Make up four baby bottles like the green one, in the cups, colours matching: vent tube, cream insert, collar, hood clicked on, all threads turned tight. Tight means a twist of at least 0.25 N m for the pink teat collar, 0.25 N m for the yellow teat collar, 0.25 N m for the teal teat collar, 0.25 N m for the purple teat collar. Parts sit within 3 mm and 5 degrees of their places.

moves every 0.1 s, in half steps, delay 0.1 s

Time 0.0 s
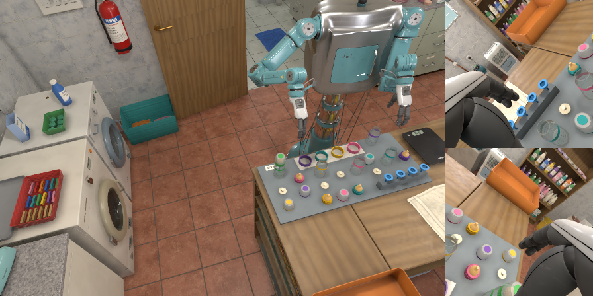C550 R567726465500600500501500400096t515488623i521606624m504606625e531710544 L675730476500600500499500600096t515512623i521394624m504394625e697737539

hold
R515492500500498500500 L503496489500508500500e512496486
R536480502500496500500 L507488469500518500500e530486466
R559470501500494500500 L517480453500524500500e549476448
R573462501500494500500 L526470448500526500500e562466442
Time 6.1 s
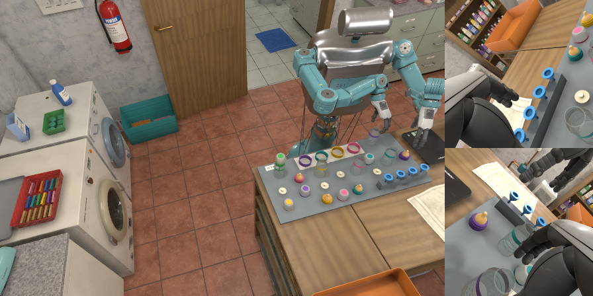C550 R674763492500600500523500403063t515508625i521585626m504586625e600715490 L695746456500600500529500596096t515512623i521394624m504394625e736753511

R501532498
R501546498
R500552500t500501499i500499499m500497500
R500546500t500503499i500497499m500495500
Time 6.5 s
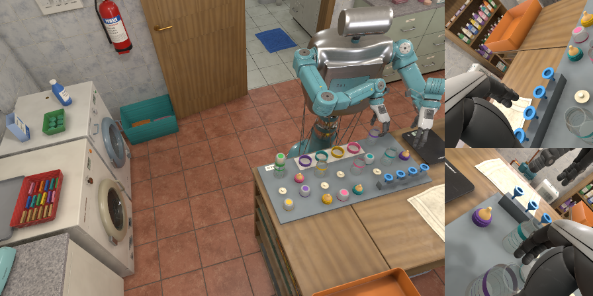C550 R675773491500600500523500403061t515509624i521584625m504585625e600720491 L695746456500600500529500596096t515512623i521394624m504394625e736753511

R500534500t500504500i500496500m500495500
R500518500t500505500i500494500m500495500
Rt500505500m500495500
Rt500504500i500495500m500495500
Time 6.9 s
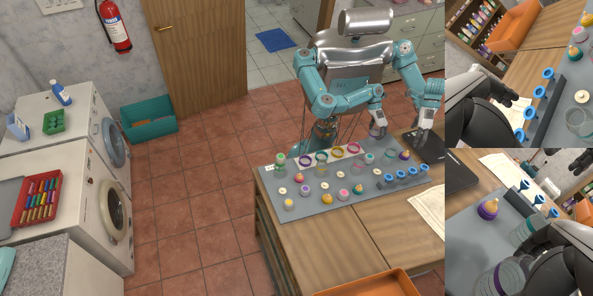C550 R675776491500600500523500403050t515513624i521579625m504579625e600722491 L696746456500600500529500596096t515512623i521394624m504394625e736753511

Rt500504500i500495500m500495500 Lt500498501i500502501m500503500
Rt500499500i500495500m500495500 L491498498t500492501i500508501m500508500e501494496
Rt500503500i500499500m500499500 L480496497t500489501i500511501m500512500e502488491
Rt501511499i500496499m500498499 L469500495t500488500i500513500m500512500e501484489
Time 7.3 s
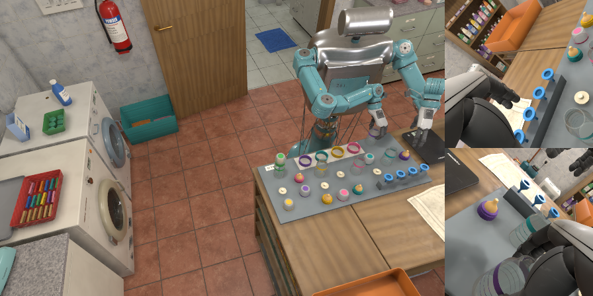C550 R675776491500600500523500403047t515514624i521576625m504576626e600722491 L693746456500600500529500596084t515503624i521404626m504403625e736752510

R500498500t501520497i500492499m500497499 L460504493t500488500i500511500m500512500e498484488
R498482501t501519496i500490498m500495498 L450510492t500497500i500501500m500501500e498480486
R491464498t501519497i499488498m500492498 L441514491t500490500i500506500m500504500e497476482
R468456491500502500500i499487498m500491498 L434516488t500497500i500503500m500504500e494472479
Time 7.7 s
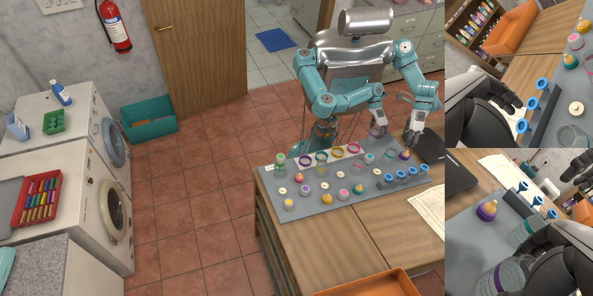C550 R673771491500600500523500403044t515517624i521576625m504576625e599720491 L681748454501600500529500596066t515493624i521412626m504410625e735748507

R443454484500504500500 L432518489t500493500i500504500m500503500e479480479
R420460478502506499500 L430518490t500501500m500501500
R405472474502506499500 L430520490m500501500
R396482473500508500500 L431520487
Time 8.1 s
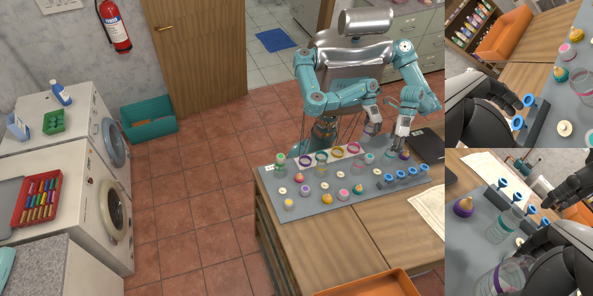C550 R658764487500600500519500402044t515516624i521575625m504575625e583716490 L668752452501600500529500596063t515491624i521414626m504413625e728745502

R396488473501508502500 L431520487
R396492473501510502500 L432520489e462486486
R396494473500512500500 L433522491e473472481
R396496473500512500500 L436522490e474472483
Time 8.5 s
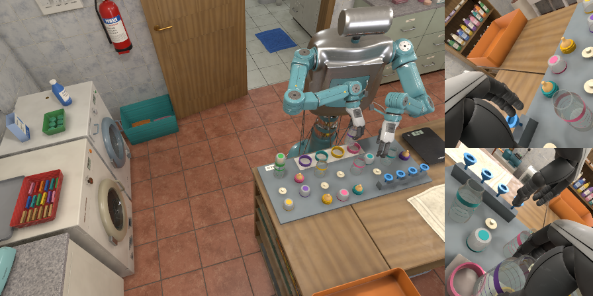C550 R633762480501600500511500401044t515516624i521575625m504575625e559715496 L652757449501600500529500596063t515492624i521414626m504414625e719742499

R398500472501512502500 L441522491e466486489
R397500470501512502500 L452518491e465496496
R395500471501510502500 L461518495
R396500473500510500500 L472516496
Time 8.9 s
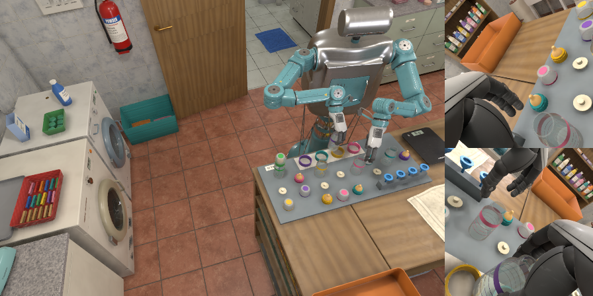C550 R610762473500600500503500400044t515516624i521575625m504575625e539714509 L642761447500600500529500596063t515492624i521414626m504414625e712740497

R396502473500510500500 L482514497
R398504474498508501500e439490577 L491508498
R405504474
R420506478500504500500
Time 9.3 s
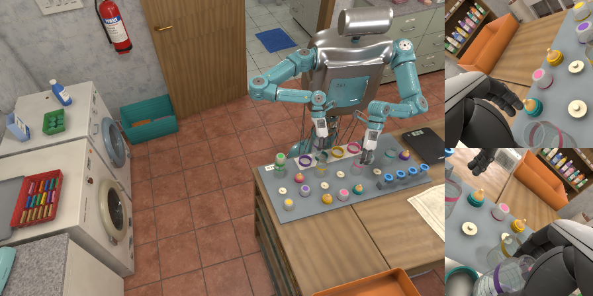C550 R589763467500600500498500400044t515516624i521575625m504575625e525712525 L640763447500600500529500596063t515492624i521414626m504414625e710741498

R439510485
R466516489
R486522496
R498516501
